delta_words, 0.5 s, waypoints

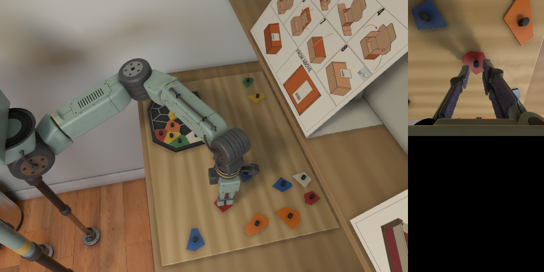R 57 799 390, -1 100 -1, 14 -1 -99, 26. Base. Camera 859, 0 80 61, 100 0 0

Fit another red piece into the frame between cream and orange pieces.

R right 3 down 18 tipaway 0 B500500500
